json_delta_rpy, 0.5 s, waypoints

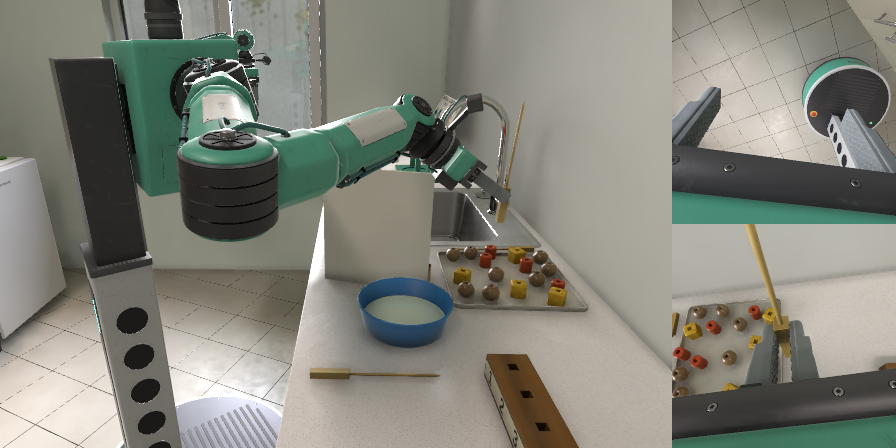R 429 -590 1167, 69 -42 -59, -52 -85 0, 11. L 442 514 1218, 0 0 -100, 0 -100 0, 110. Base. Camera -229 -1082 1409, 51 78 -36, 84 -55 -1

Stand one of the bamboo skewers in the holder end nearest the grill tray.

{"right": {"position": {"x": -117.6, "y": -121.8, "z": -99.8}, "rotation": {"roll": -2.3, "pitch": -3.0, "yaw": -4.0}, "grip": 0.07}, "left": {"position": {"x": -0.1, "y": 0.2, "z": -0.4}}}
